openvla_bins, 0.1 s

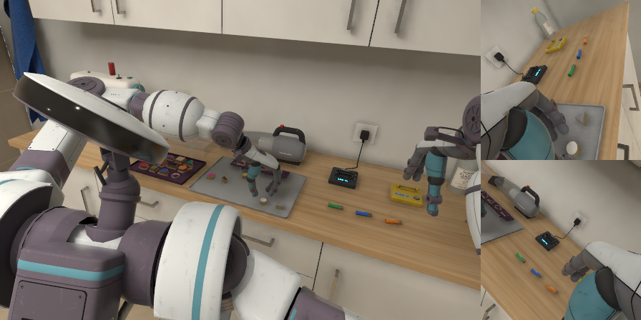R 425 70 716, -3 88 48, 16 -47 87, 119, tips 21 -14 152, 30 130 154, 6 130 155. L 74 101 1014, -3 88 48, -95 13 -29, 31, tips 21 -32 153, 34 -83 154, 9 -84 154. Base. Camera 623, 3 -88 -48

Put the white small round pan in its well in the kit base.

128 128 128 128 128 128 255 128 128 128 128 128 128 128 128 128 129 132 128 127 130 127 65 128 128 128 128 128 128 128 128 128 128 128 128
